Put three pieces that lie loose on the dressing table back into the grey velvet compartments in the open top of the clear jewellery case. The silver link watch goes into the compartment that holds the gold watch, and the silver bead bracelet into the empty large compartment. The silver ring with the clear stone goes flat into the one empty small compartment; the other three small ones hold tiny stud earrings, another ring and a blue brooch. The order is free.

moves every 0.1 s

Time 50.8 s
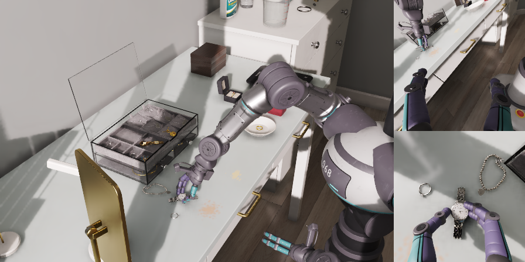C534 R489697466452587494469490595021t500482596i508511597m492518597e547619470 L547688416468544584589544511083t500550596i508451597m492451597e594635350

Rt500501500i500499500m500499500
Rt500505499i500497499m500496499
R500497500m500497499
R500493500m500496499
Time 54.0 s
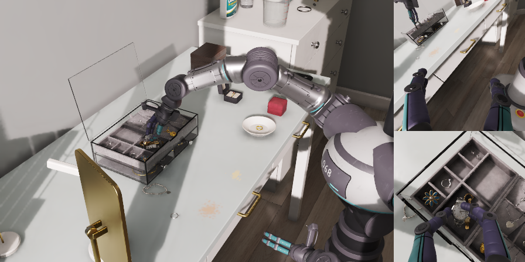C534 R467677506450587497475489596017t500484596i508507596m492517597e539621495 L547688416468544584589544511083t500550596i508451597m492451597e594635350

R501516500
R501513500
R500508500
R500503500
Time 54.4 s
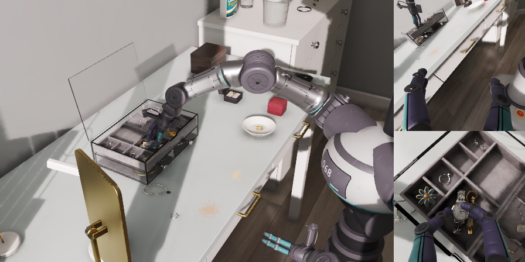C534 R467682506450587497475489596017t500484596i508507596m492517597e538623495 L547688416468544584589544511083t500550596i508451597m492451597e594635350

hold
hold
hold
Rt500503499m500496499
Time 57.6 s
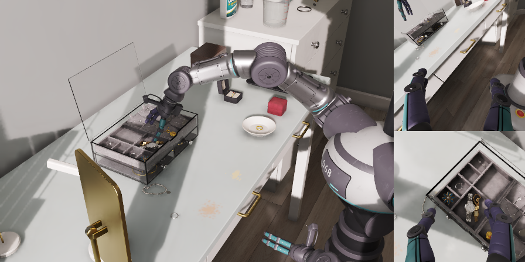C534 R469667499450587497476489596069t500460598i508540599m492541599e543615490 L547688416468544584589544511083t500550596i508451597m492451597e594635350

hold
hold
hold
R504503489500500497500t500501500i500499500m500498500
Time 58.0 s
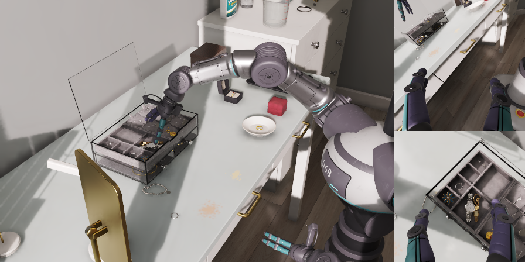C534 R469667498451587497476489596083t500450596i508549597m492550597e543615490 L547688416468544584589544511083t500550596i508451597m492451597e594635350

R508505477500498494500t500505500i500495500m500494500
R512507467501497492500t500508499i500491499m500491499
R514509462501497491500t500510495i500490495m500490495
R514510460501497490500t500510492i500489492m500490492
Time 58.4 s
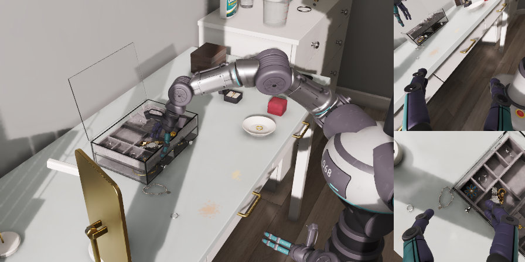C534 R474670483462592496471492595067t500460594i508538595m492538595e544616482 L547688416468544584589544511083t500550596i508451597m492451597e594635350

R514509459501496490500t500509491i500489490m500489490
R515510459501496489500t500509491i500490491m500490491
R515510459501496489500t500509494i500490494m500490494
R515510458501496489500t500510497i500490497m500490497
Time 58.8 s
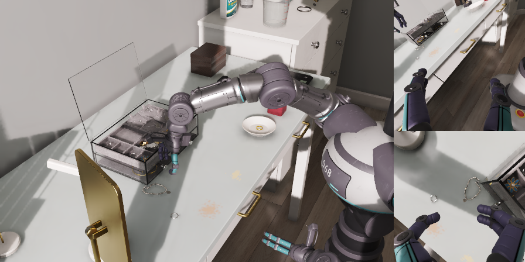C534 R480675466477597496464495593043t500471585i508526585m492526585e544620473 L547688416468544584589544511083t500550596i508451597m492451597e594635350

R515510459500496490500t500509499i500494499m500492499
R513515465500497491500t500508500i500496500m500496500e495514492
R509520472500498493500t500502500i500499500m500500499e493515496
R504523484500499496500t500503499i500498499m500499499e494515497
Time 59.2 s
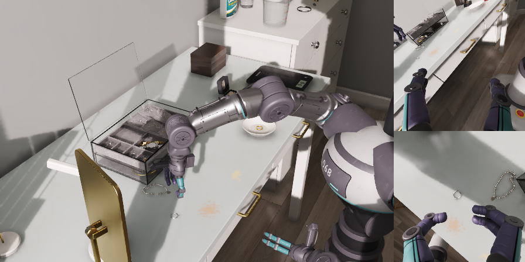C534 R485682452489599496460500592031t500479584i508521585m492521585e542627468 L547688416468544584589544511083t500550596i508451597m492451597e594635350

R502522495t500498500i500498500m500498500
R500513500t500501500
Rt500501500i500497500m500498500
R500500500t500501500i500499500m500499500
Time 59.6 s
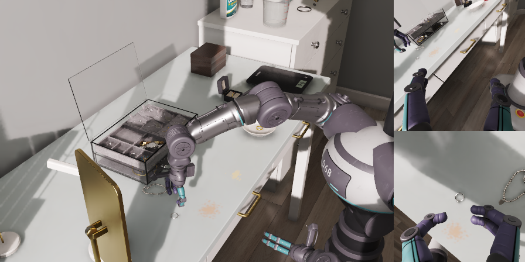C534 R485687451490599496460500592028t500480584i508518585m492519585e541630467 L547688416468544584589544511083t500550596i508451597m492451597e594635350

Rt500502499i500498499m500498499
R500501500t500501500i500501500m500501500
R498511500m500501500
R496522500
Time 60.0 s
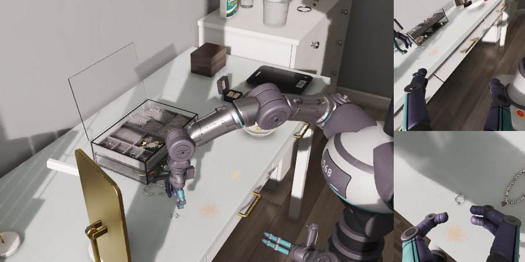C534 R485689451490599496460500592027t500481584i508518584m492518584e541631467 L547688416468544584589544511083t500550596i508451597m492451597e594635350

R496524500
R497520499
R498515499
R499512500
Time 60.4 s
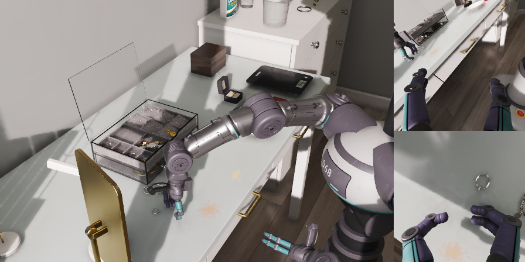C534 R483698451490599496460500592027t500481584i508519584m492519584e538637467 L547688416468544584589544511083t500550596i508451597m492451597e594635350

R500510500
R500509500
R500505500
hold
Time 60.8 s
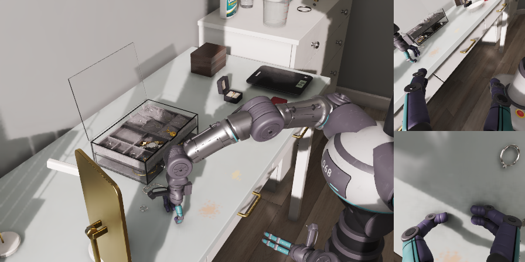C534 R483701451490599496460500592027t500481584i508519584m492519584e538639467 L547688416468544584589544511083t500550596i508451597m492451597e594635350

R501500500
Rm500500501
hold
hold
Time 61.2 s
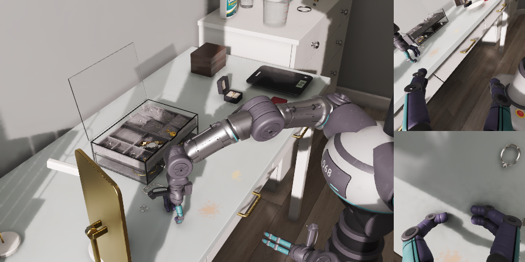C534 R483701451490599496460500592027t500481584i508519584m492519584e538639467 L547688416468544584589544511083t500550596i508451597m492451597e594635350

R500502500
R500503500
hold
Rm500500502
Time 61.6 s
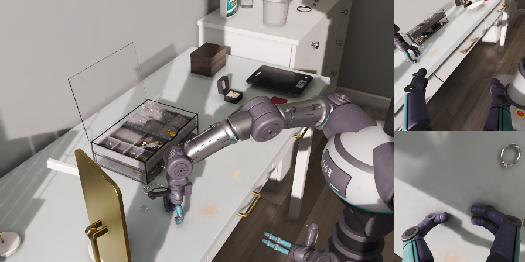C534 R483702451490599496460500592027t500481584i508519584m492519584e538640467 L547688416468544584589544511083t500550596i508451597m492451597e594635350

hold
Rt500499500
R500501500t500497500i500502500m500502502
R499496500499500501500t500492501i500506500m500507503
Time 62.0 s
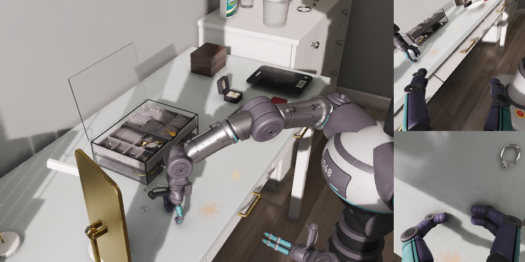C534 R483701451490599496460500592029t500479584i508520584m492519584e538640467 L547688416468544584589544511083t500550596i508451597m492451597e594635350

R498490499498500503500t500490501i500508501m500512503
R497486499498500503500t500489502i500511503m500514503
R496484499498501504500t500490505i500512506m500512504
R492487498497501505500t500489508i500511508m500510507
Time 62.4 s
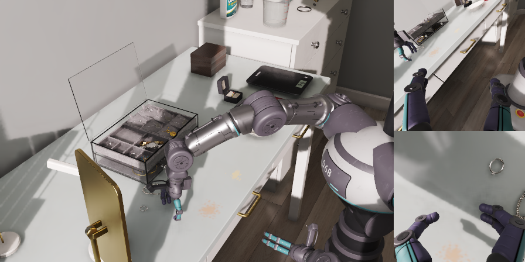C534 R481696450484599493460500592055t500467587i508532589m492534589e539636467 L547688416468544584589544511083t500550596i508451597m492451597e594635350

R488489496496501507500t500489510i500511509m500509509
R483491496495501508500t500489507i500511507m500510507
R481492495494501509500i500508504
R481492495494501509500m500503501
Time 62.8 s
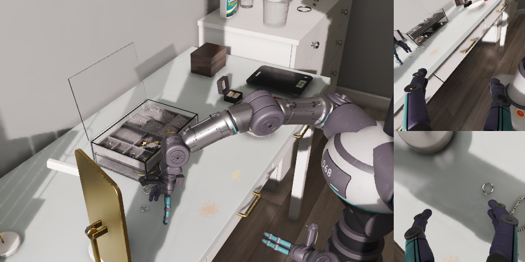C534 R475693448474596487461502592078t500455596i508544596m492545597e538636469 L547688416468544584589544511083t500550596i508451597m492451597e594635350

R481492495494501509500
R483494495495501508500
R486498496496501507500
R491503498497501505500
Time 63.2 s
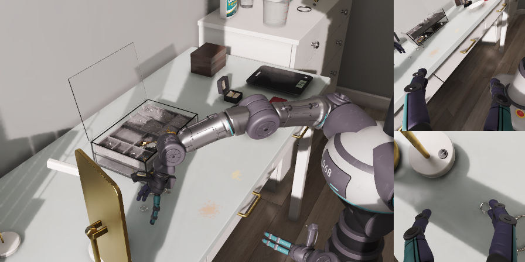C534 R468690446463591481462504593080t500454596i508546597m492545597e536640471 L547688416468544584589544511083t500550596i508451597m492451597e594635350

R496508499498500503500
R499511499499500501500
R500510500
R500506500
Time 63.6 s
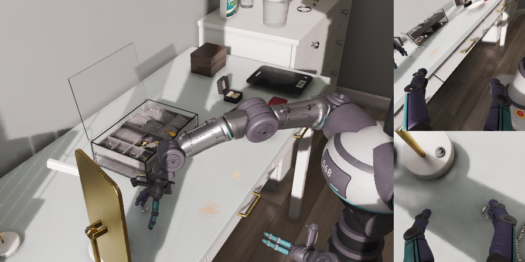C534 R466694446460589479463505593080t500454596i508546597m492545597e535643471 L547688416468544584589544511083t500550596i508451597m492451597e594635350

R500502500500500501500
hold
hold
R501502500
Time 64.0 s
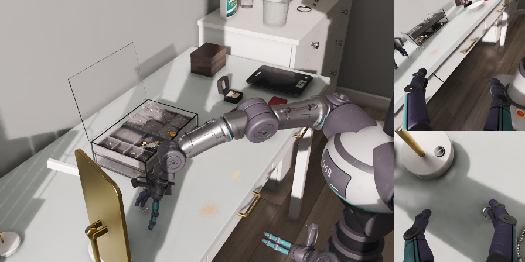C534 R466695446459589479462505593080t500454596i508546597m492545597e535642471 L547688416468544584589544511083t500550596i508451597m492451597e594635350

R501505501
R500506501
R500505501
R504503500
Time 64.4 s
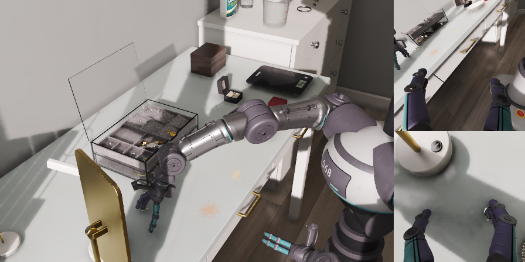C534 R466697446459589479462505593080t500454596i508546597m492545597e535643471 L547688416468544584589544511083t500550596i508451597m492451597e594635350

R509501500500500499500
R514500501
R515500501500500499500
R516500501500500499500
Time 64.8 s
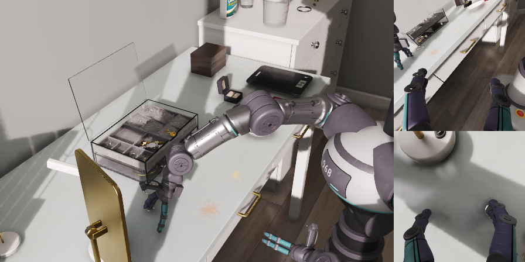C534 R471697446460589479462505593080t500454596i508546597m492546596e537637469 L547688416468544584589544511083t500550596i508451597m492451597e594635350

R516500501500500499500
R516500501501500499500
R515500501
R513499501500500499500
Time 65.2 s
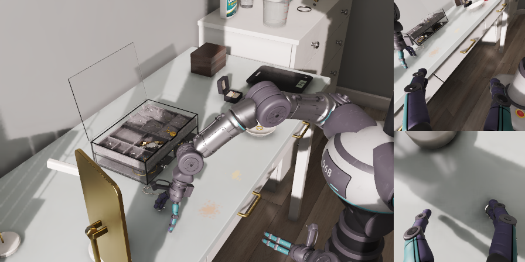C534 R479697447462590480463504593080t500454596i508546597m492546596e540630468 L547688416468544584589544511083t500550596i508451597m492451597e594635350

R511499501
R506495500500500499500
R502490500
R500487500
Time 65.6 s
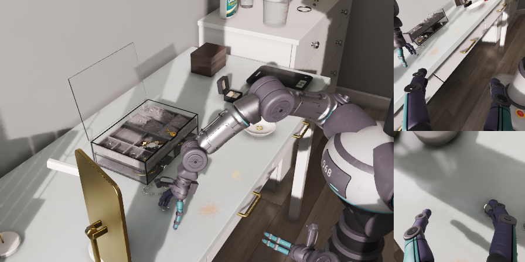C534 R481695447463591480463505593080t500454596i508546597m492545597e542627468 L547688416468544584589544511083t500550596i508451597m492451597e594635350

R499487500
R499491500
hold
hold
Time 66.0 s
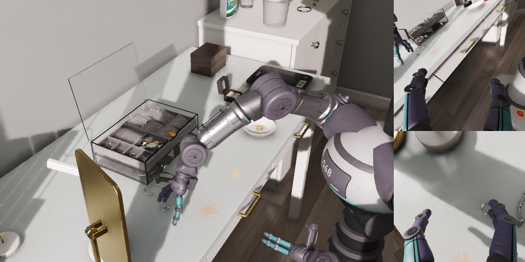C534 R481692447463591480463505593080t500454596i508546597m492545597e543625468 L547688416468544584589544511083t500550596i508451597m492451597e594635350

hold
R499499503501500498500t500504500i500497500m500496500
R498498506502500496500t500507496i500493497m500493497
R498497507503500495500t500510493i500490494m500490494
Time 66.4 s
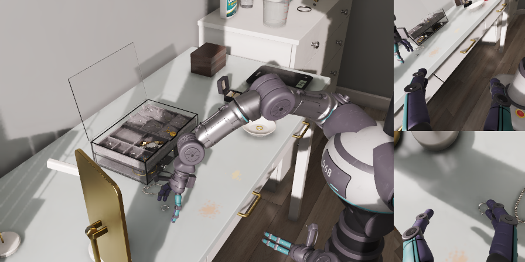C534 R480691448466592482463505593070t500459595i508540596m492540596e543626469 L547688416468544584589544511083t500550596i508451597m492451597e594635350

R498497508504500495500t500510490i500489491m500489491
R497498508504500494500t500510490i500490490m500489490
R497498509504500494500t500510494i500490493m500490493
R497500508504500494500t500510497i500490496m500490496
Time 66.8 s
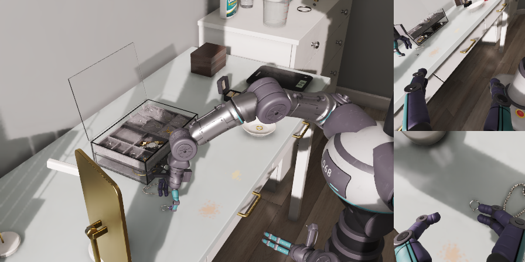C534 R479690452474596487463502593044t500472585i508527586m492526586e541628469 L547688416468544584589544511083t500550596i508451597m492451597e594635350

R497501508504500495500t500509499i500490498m500491498
R497503508503500495500t500508499i500500499m500500499
R498504508503500495500t500509498i500500499m500500499
R498504507503500495500t500501500i500497500m500498500
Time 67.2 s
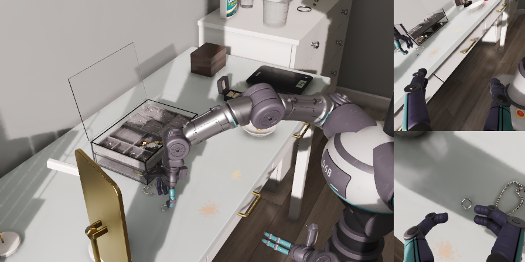C534 R478692455482598492463501593030t500482583i508523585m492523584e538633471 L547688416468544584589544511083t500550596i508451597m492451597e594635350

R498504507503500495500
R498504507503501496500t500496501i500498500m500498500
R498504506503501497500t500502499i500496499m500496499
Rt500499500i500499500m500500501
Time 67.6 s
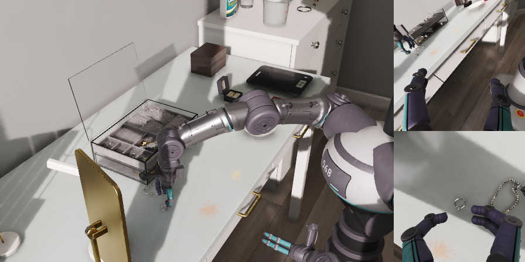C534 R478694458487599496464499593027t500481583i508519584m492519584e536638472 L547688416468544584589544511083t500550596i508451597m492451597e594635350

Rt500502499i500497499m500497499
Rt500500501i500500501m500500501
Ri500501500
R500501500
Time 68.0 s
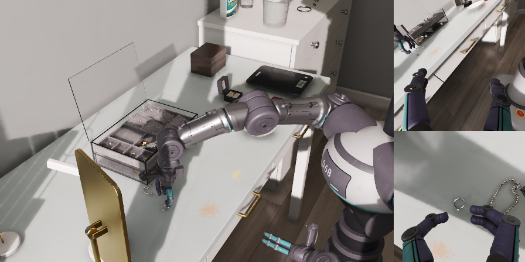C534 R477694458487599496464499593026t500481584i508518585m492519585e536638472 L547688416468544584589544511083t500550596i508451597m492451597e594635350

R499508500i500501500
R498514499
R498515499
R499512500500499500500
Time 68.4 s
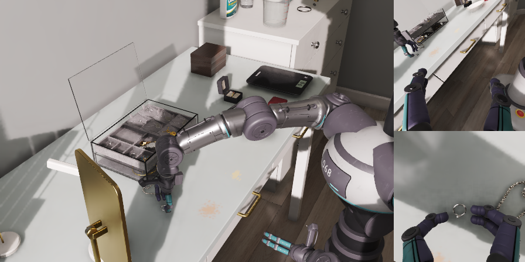C534 R477699458487599496464499593027t500481584i508519585m492519585e535642472 L547688416468544584589544511083t500550596i508451597m492451597e594635350

R499510500
R500509500
R500505500
hold
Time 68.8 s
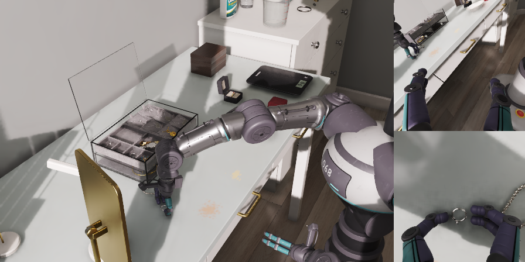C534 R477702458487599496463499593026t500481584i508519585m492519584e534645473 L547688416468544584589544511083t500550596i508451597m492451597e594635350

Rt500499500
hold
Rt500501500i500498500m500499501
Rt500505500i500495500m500496501
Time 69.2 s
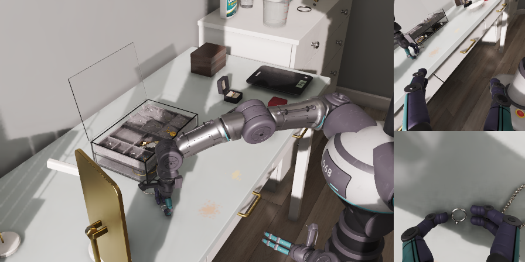C534 R476702458487599496463499593026t500481584i508518585m492518584e534645473 L547688416468544584589544511083t500550596i508451597m492451597e594635350

hold
Ri500495500m500496501
Ri500495500m500496501
Rt500502500i500495500m500496501
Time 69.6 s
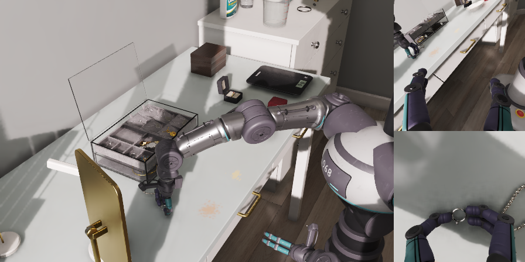C534 R477702458487599496463499593017t500485583i508512585m492514583e534645473 L547688416468544584589544511083t500550596i508451597m492451597e594635350

Ri500495500m500496501
Rt500503500i500495500m500496501
Rt500498501i500499500m500496501
Rt500501500i500498499m500500501
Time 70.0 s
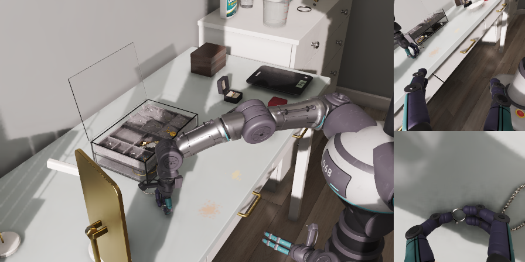C534 R476702458487599496463499593014t500486584i508510585m492512584e534645473 L547688416468544584589544511083t500550596i508451597m492451597e594635350

Rt500503498i500497497m500498499
Rt500505497i500496497m500498499
hold
R501498500t500505498i500495498m500496499
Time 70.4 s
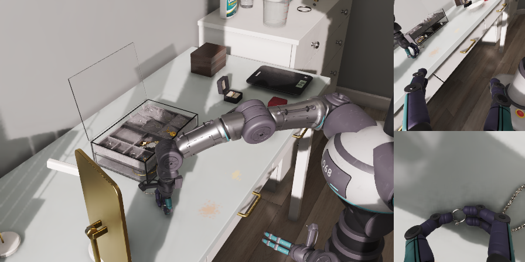C534 R477702458487599496463499593014t500487583i508510585m492512583e534645473 L547688416468544584589544511083t500550596i508451597m492451597e594635350

R500495500
R500491500
R500490501
R499487503
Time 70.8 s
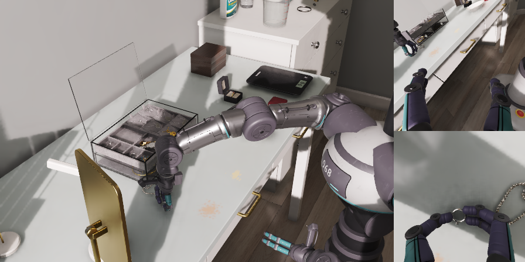C534 R477699458487599496463499593013t500486583i508509585m492512584e534643473 L547688416468544584589544511083t500550596i508451597m492451597e594635350

R498483505
R497480507
R497479508
R498486505
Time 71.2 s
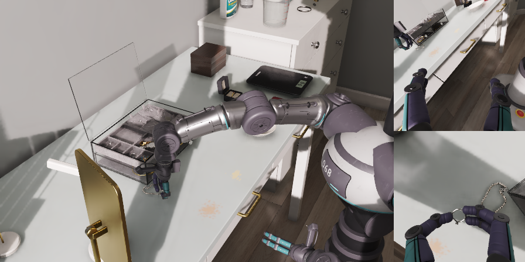C534 R475690461487599496463499593013t500486584i508509585m492512584e534640475 L547688416468544584589544511083t500550596i508451597m492451597e594635350

hold
hold
hold
R497488505500501502500
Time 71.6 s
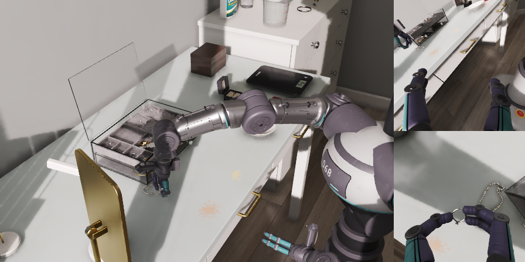C534 R475689461487599496463499593013t500486584i508509585m492512584e534639475 L547688416468544584589544511083t500550596i508451597m492451597e594635350

R493476510500502504500
R489468516499502506500
R485467520499502509500
R482475525499504512500
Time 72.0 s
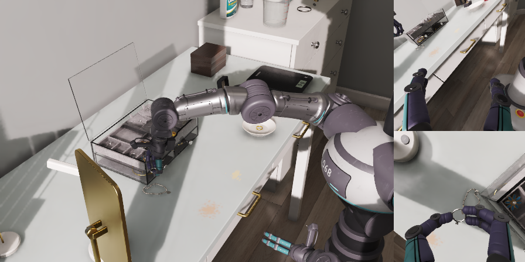C534 R470676469476597496467496594013t500486584i508509585m492512584e535634478 L547688416468544584589544511083t500550596i508451597m492451597e594635350

R480486529500505515500
R477495532500505516500
R476499533499505516500
R475500535499505517500
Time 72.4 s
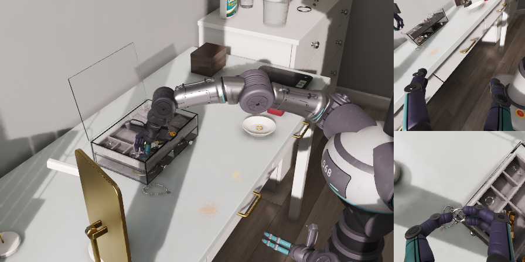C534 R460674483454589498476490597013t500486584i508509585m492512584e535630484 L547688416468544584589544511083t500550596i508451597m492451597e594635350

R475500535499505517500
R475501534499505517500
R476501532499505516500
R480501528500504514500
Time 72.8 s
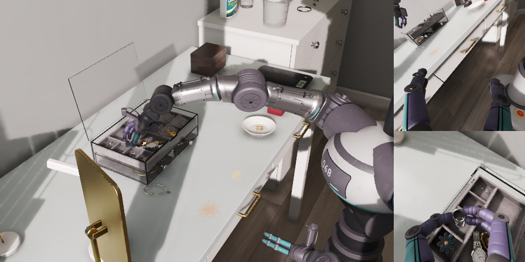C534 R450674495436577501485486598013t500486584i508509585m492512584e533634492 L547688416468544584589544511083t500550596i508451597m492451597e594635350

R484504522500503511500
R489510514500502507500
R493516506
R497516502
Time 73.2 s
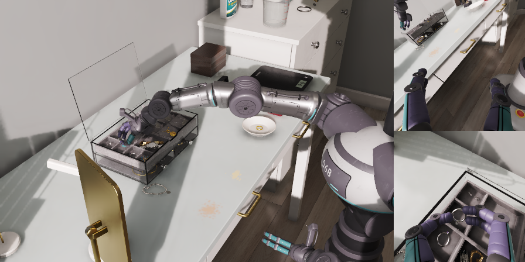C534 R445679502428569503489485598013t500486584i508509585m492512584e531641495 L547688416468544584589544511083t500550596i508451597m492451597e594635350

R499513500
R500510500i500496499m500495498
R500509500
hold
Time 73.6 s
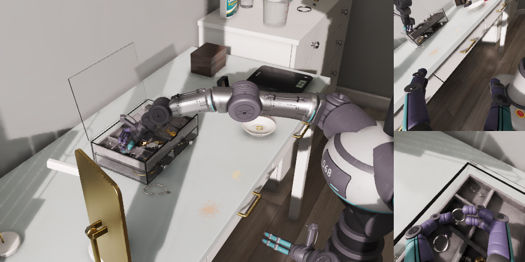C534 R445683502428569503489485598013t500486584i508509585m492512584e530644496 L547688416468544584589544511083t500550596i508451597m492451597e594635350

R500501500
hold
hold
Rt500503499i500498499m500498499
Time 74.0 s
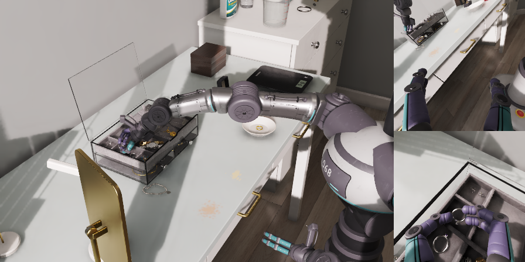C534 R445683502428569503489485598013t500486584i508509586m492512584e530644496 L547688416468544584589544511083t500550596i508451597m492451597e594635350

Rt500500499i500499500m500499500
Rt500499500i500501500m500501500
hold
Rt500498500i500502500m500502500
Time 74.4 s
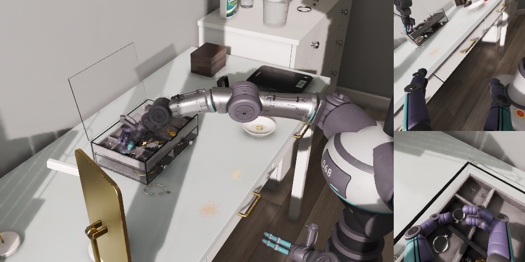C534 R445683502428569503489485598014t500486584i508510586m492512584e530644496 L547688416468544584589544511083t500550596i508451597m492451597e594635350

Rt500497500i500507499m500504500
Rt500498500
Rm500502500
Ri500502500
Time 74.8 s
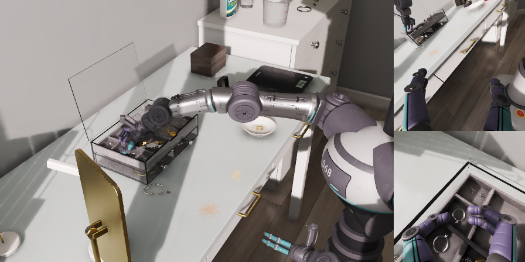C534 R445683502428569503489485598021t500483583i508516585m492516584e530644496 L547688416468544584589544511083t500550596i508451597m492451597e594635350

hold
R501497500
R501491500t500500501
R502486499
